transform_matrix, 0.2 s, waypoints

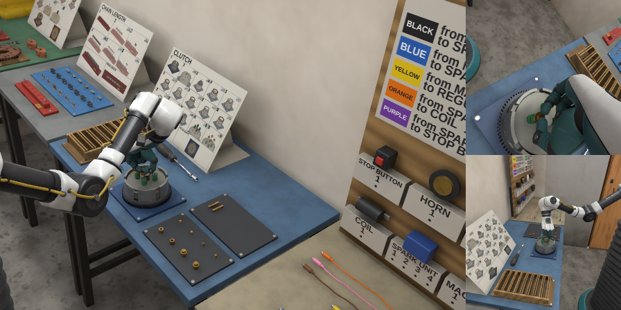R 519 -324 969, -3 -15 -99, 18 97 -16, 0, tips 18 35 106, 19 55 108, 7 45 62, -10 42 56, -22 41 51. Base. Camera -544 -845 1852, 80 20 -57, 28 -96 7
matrix: -0.983 0.181 -0.035 0.519 0.185 0.971 -0.152 -0.324 0.006 -0.155 -0.988 0.969; gripper: 0.000; thumb: 0.018 0.035 0.106; index: 0.019 0.055 0.108; middle: 0.007 0.045 0.062; ring: -0.010 0.042 0.056; little: -0.022 0.041 0.051
base: 0.000 0.000 0.000

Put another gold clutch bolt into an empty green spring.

matrix: -0.988 0.152 -0.020 0.520 0.153 0.976 -0.156 -0.323 -0.004 -0.157 -0.988 0.965; thumb: 0.019 0.041 0.103; index: 0.020 0.049 0.104; middle: 0.007 0.045 0.063; ring: -0.011 0.043 0.056; little: -0.021 0.041 0.052
